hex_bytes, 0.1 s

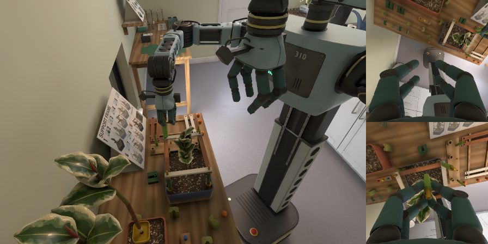R -83 480 567, 1 100 0, 11 0 99, 9, tips 19 -11 130, 19 14 131, -19 7 128, -19 -4 128. L 130 240 346, 0 100 0, -45 0 89, 30, tips 19 23 131, 19 -23 131, -19 -23 131, -19 23 131. Base. Camera 834, -4 65 76, 100 6 0

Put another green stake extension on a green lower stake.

8026CE85580A7FE79BFFF800800800800800800800800800800800800800800800800800800BB8800800800800800800800800800800800800800800800
